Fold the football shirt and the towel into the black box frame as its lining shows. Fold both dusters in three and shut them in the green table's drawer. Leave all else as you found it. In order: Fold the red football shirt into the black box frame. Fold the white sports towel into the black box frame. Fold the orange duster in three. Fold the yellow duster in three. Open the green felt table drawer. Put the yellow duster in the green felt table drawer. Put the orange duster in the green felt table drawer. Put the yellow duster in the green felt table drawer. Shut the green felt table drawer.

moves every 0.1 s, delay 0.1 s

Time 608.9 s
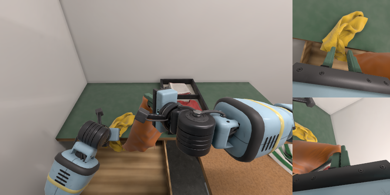C540 R501571339455529585499405532002e602558297 L461632341501580561600500498033e427626249 E500540

R492490511495501499500 L488485493514501500500
R492490511494501499500 L488484493515501500500
R492491511494501500500 L488484493515502499500
R492491511495501500500e491486505 L489485493515502499500
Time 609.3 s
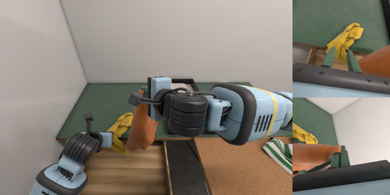C540 R497567343457536583499408540002e598553299 L456625338503565576600500496033e420627238 E500540

R492491511495500499500 L492489494514501499500
R492490511495500499500 L495494495512501499500
R492491511495501500500 L496496496510501500500
R492490512495501500500 L497496496510501500500
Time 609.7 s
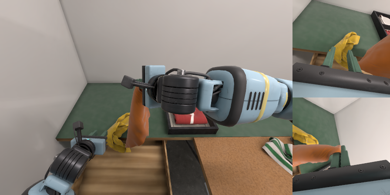C540 R494563348457542580499411546002e595549301 L453622336505551586600499495033e416627230 E500540

R492491512495501499500 L497496496510501500500
R492491511495500499500 L497496496509501500500
R492490511495500500500 L498497497506501499500
R492491511495501500500
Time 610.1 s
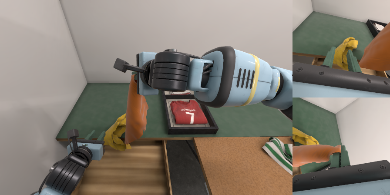C540 R490558353459549577498415553002e589544303 L452620334506538592600500493033e414627221 E500540

R492491511495501500500
R492490511495501500500
R492490511495500499500
R493491510495500499500
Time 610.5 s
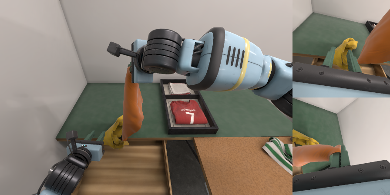C540 R487554358460555573498420559002e583540304 L452620334507538592600500493033e414627220 E500540

R496495506
hold
R500500500
R500500500
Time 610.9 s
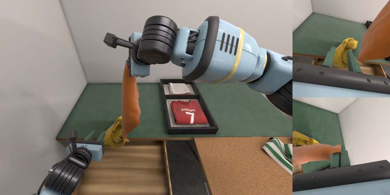C540 R485553360460557572498421561002e581539304 L452620334507538592600500493033e414627220 E500540

hold
hold
hold
hold
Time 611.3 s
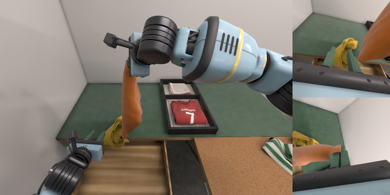C540 R485553360460557572498421561002e581539304 L452620334507538592600500493033e414627220 E500540

hold
hold
hold
hold
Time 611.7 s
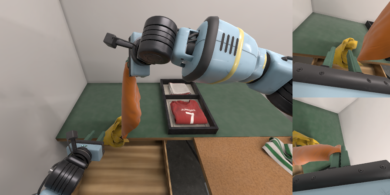C540 R485553360460557572498421561002e581539304 L452620334507538592600500493033e414627220 E500540

hold
hold
hold
hold
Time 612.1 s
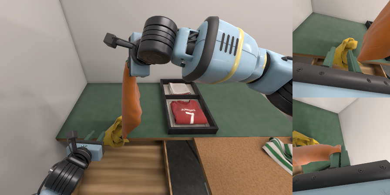C540 R485553360460557572498421561002e581539304 L452620334507538592600500493033e414627220 E500540

hold
hold
hold
hold
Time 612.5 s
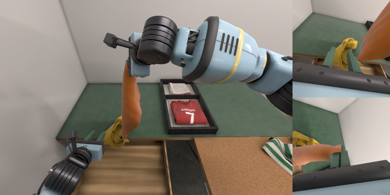C540 R485553360460557572498421561002e581539304 L452620334507538592600500493033e414627220 E500540

hold
hold
R500500499503496497500
R500499499506491493500
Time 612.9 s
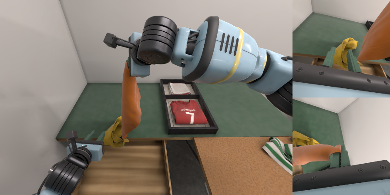C540 R485553360460556572496420560002e581539304 L452620334507538592600500493033e414627220 E500540

R501499499508488491500
R501499498508489491500
R500500498507489491500
R499499499507489491500
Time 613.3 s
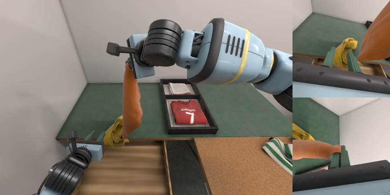C540 R486553359455554571475416548002e584538304 L452620334507538592600500493033e414627220 E500540

R500500499508489491500
R500500498508489491500
R500499498507489491500e505493498
R500499498507490491500
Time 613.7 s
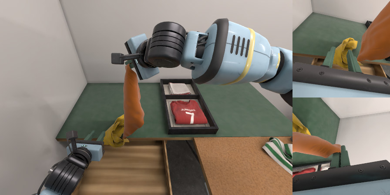C540 R485552358451552570457416532002e587536303 L452620334507538592600500493033e414627220 E500540

R500500499508490492500
R500499499508489491500
R500499499507489491500
R500499498507489491500
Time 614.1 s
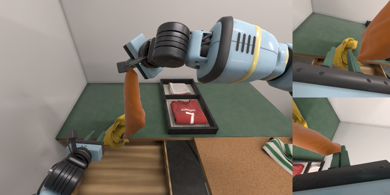C540 R485552358447551567442420515002e589533302 L452620334507538592600500493033e414627220 E500540

R500500498508489491500
R500500499508489492500
R500500499508490492500
R500499499507490491500
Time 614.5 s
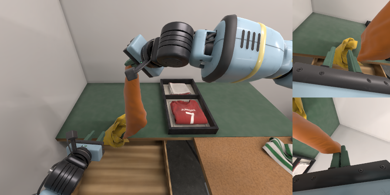C540 R486552357443550565431428495002e591532301 L452620334507538592600500493033e414627220 E500540

R499499498507489491500
R500499498508489491500e502490497
R500500498508490491500
R500499498507489491500
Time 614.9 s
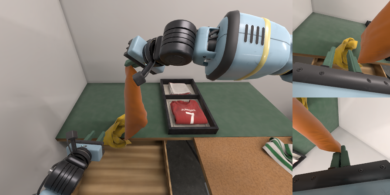C540 R485551356440551561425438478002e592529300 L452620334507538592600500493033e414627220 E500540

R500499499507489491500
R501500499508489491500
R500500499508489491500
R500499499508490491500
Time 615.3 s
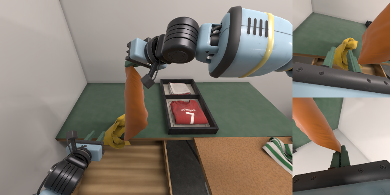C540 R486551356437553557422454457002e593526299 L452620334507538592600500493033e414627220 E500540

R499499498507490491500
R500500498507489491500
R500499498508489492500
R500499499508489492500
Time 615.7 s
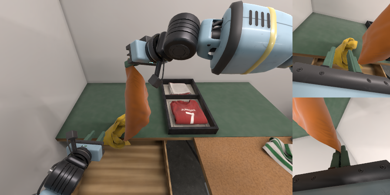C540 R485551355435555553426470440002e593524298 L452620334507538592600500493033e414627220 E500540

R500500499507489491500
R500500498507490491500
R500500499505494495500
hold
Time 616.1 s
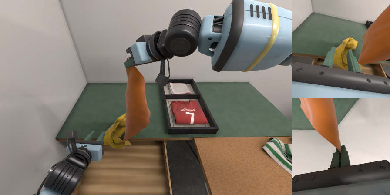C540 R485551354435557550432485428002e593523298 L452620334507538592600500493033e414627220 E500540

R500500500
hold
hold
hold
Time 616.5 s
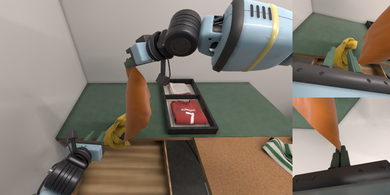C540 R485551354435557550432485428002e593523298 L452620334507538592600500493033e414627220 E500540

hold
hold
hold
hold
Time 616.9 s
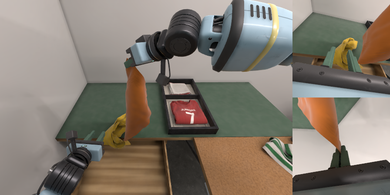C540 R485551354435557550432485428002e593523298 L452620334507538592600500493033e414627220 E500540

hold
hold
hold
hold
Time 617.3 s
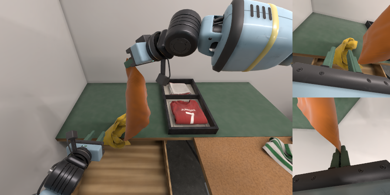C540 R485551354435557550432485428002e593523298 L452620334507538592600500493033e414627220 E500540

hold
hold
hold
hold
hold
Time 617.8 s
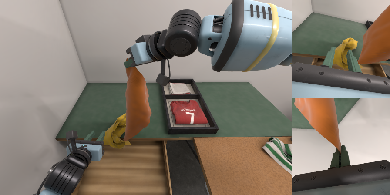C540 R485551354435557550432485428002e593523298 L452620334507538592600500493033e414627220 E500540

hold
hold
hold
R500500500499501500500
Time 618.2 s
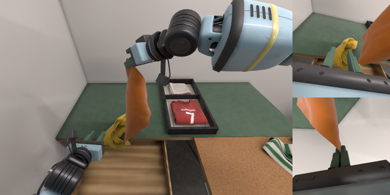C540 R485551354435557550432485428002e593523298 L452620334507538592600500493033e414627220 E500540

R500498500496505503500
R499496500492509507500e498495499
R498496500490511508500
R498495499490511508500
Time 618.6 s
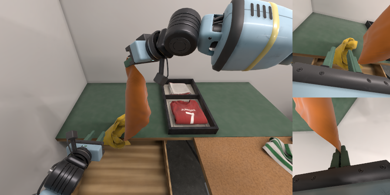C540 R485550355435557551427474436002e592522298 L452620334507538592600500493033e414627220 E500540

R498495499490512509500
R498495500490512509500
R498495500490512509500
R498495500490512508500
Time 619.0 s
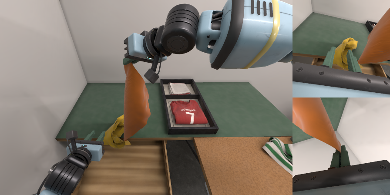C540 R484548354437557553422456455002e591521298 L452620334507538592600500493033e414627220 E500540

R498496499490512508500
R498496499490511509500
R498495500490511509500
R499495500490512509500
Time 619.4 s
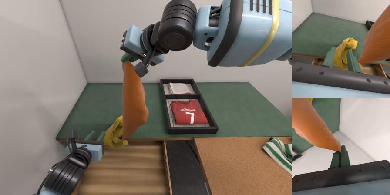C540 R483546354439557555423442474002e590521298 L452620334507538592600500493033e414627220 E500540

R498496500490512508500
R498496499490511508500
R498495499490512509500
R498495500490512509500
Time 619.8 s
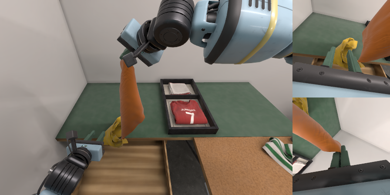C540 R483544354442558557430429500002e587521299 L452620334507538592600500493033e414627220 E500540

R498496500490512508500e494495500
R498495500491512508500
R498495499491512509500
R498496499490511509500
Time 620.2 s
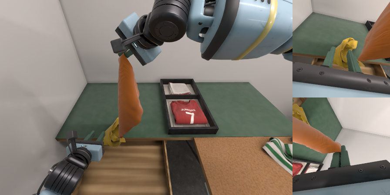C540 R482542354445559559440423520002e585519299 L452620334507538592600500493033e414627220 E500540

R498496500490511509500
R498495500490512509500
R498495500490512508500
R498495499490511508500
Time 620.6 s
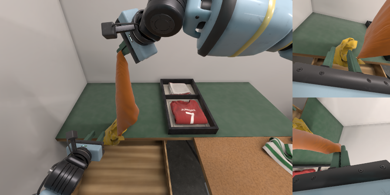C540 R481540354447560559456420542002e583519299 L452620334507538592600500493033e414627220 E500540

R498496499490511509500
R499496500490512509500
R499495500490512508500
R498495500490511508500e494495499
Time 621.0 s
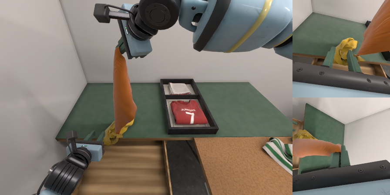C540 R480538353450563559478425562002e580518300 L452620334507538592600500493033e414627220 E500540

R497496499490512509500
R498496500491511508500
R499498500494507505500
hold
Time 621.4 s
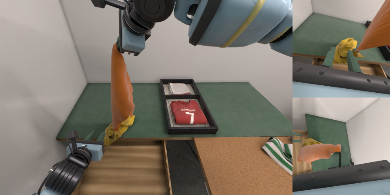C540 R479537354451565558497433574002e578518300 L452620334507538592600500493033e414627220 E500540

hold
hold
hold
hold
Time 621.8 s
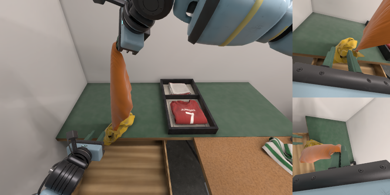C540 R479536353451565558499433574002e578517300 L452620334507538592600500493033e414627220 E500540

hold
R497500501496505503500
R493499501492511506500
R490499501491513506500
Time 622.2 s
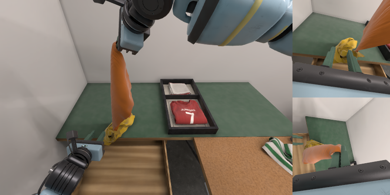C540 R478536354452566558504436577002e575517300 L452620334507538592600500493033e413627220 E500540

R490498502491513506500
R491498502491514507500
R492498501491514507500
R491499501492513506500
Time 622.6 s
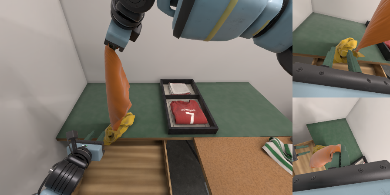C540 R474536354458570557527449582002e568516300 L452620334507538592600500493033e414627220 E500540

R491499502492513506500
R491499502491513507500e483494498
R491498501491513507500e483495498
R491498501491513506500e482498498
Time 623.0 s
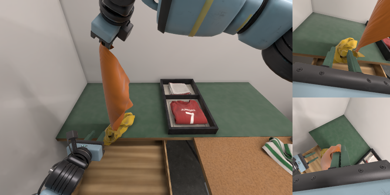C540 R470535355462574556547463580002e561514299 L452620334507538592600500493033e414627220 E500540

R491498501491513506500e482499498
R491498501491513507500e483499498
R492500502492512506500e484500498
R495499501495507504500
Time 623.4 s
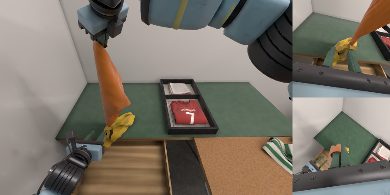C540 R467534355465577553563478574002e555514298 L452620334507538592600500493033e414627220 E500540

hold
R500500500500501500500
hold
R500500500
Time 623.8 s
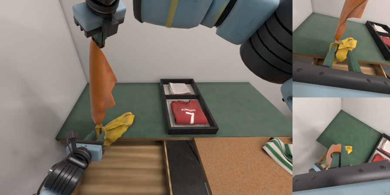C540 R465534355466578552569483571002e552514298 L452620334507538592600500493033e414627220 E500540

hold
hold
R501500500
R501500500
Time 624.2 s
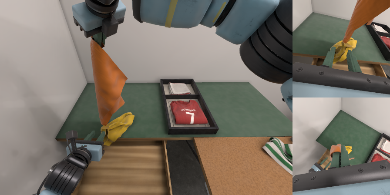C540 R466534355466578552569483571002e552514298 L452620334507538592600500493033e414627220 E500540

hold
hold
hold
hold
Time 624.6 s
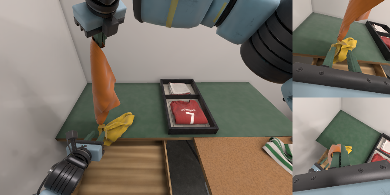C540 R466534355466578552569483571002e552514298 L452620334507538592600500493033e414627220 E500540

hold
hold
hold
hold
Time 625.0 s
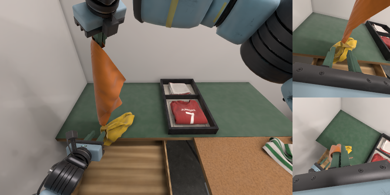C540 R466534355466578552569483571002e552514298 L452620334507538592600500493033e414627220 E500540

hold
hold
hold
hold
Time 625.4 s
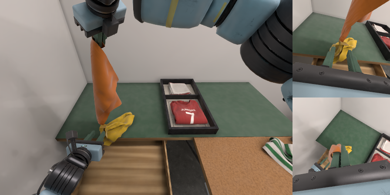C540 R466534355466578552569483571002e552514298 L452620334507538592600500493033e414627220 E500540

hold
hold
hold
hold
